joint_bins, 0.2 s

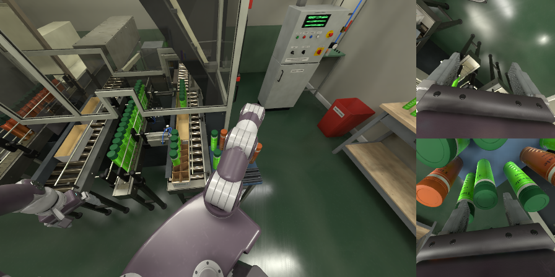R joints 70 63 20 56 1 32 -1, 249 -700 251, 6 -15 -99, 93 36 0, 66. L joints 4 16 17 110 0 37 -4, 411 213 441, 0 0 -100, 0 100 0, 94. Torso joints 976. Base. Head -45 52. Camera -5 -55 1040, 44 -43 -79, -71 -71 0

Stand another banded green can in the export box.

128 139 128 121 128 124 128 179 128 128 128 128 128 128 128 255 128 128 128 128 128 128
